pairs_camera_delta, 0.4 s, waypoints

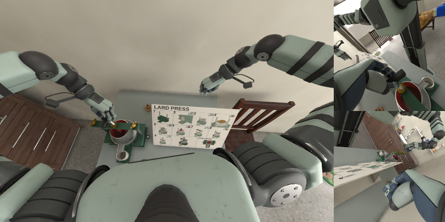R 186 -80 536, -1 44 90, -97 23 -12, 0, tips 17 37 67, 15 40 104, 5 37 63, -8 34 55. L -249 35 465, -8 69 72, -97 -22 11, 15, tips 13 -24 105, 20 -52 106, 5 -52 106, -8 -36 47. Base. Head -8 64. Camera 737, 0 -44 -90

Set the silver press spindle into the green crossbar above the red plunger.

R: position x=-1 y=+0 z=+0 thumb thumb_x=+0 thumb_y=+0 thumb_z=+0 index index_x=+0 index_y=-1 index_z=+1 middle middle_x=+0 middle_y=+0 middle_z=+0 ring ring_x=+0 ring_y=+0 ring_z=+0 | L: position x=+4 y=-6 z=-18 rotation rx=+1.9 ry=+2.1 rz=-1.3 grip=+5 thumb thumb_x=+0 thumb_y=+4 thumb_z=+0 index index_x=+0 index_y=-4 index_z=+0 middle middle_x=+0 middle_y=-4 middle_z=+0 ring ring_x=+0 ring_y=+0 ring_z=+0 | base forward=+0 left=+0 turn_left=+0.0 | head pan=+0.0 tilt=-0.1
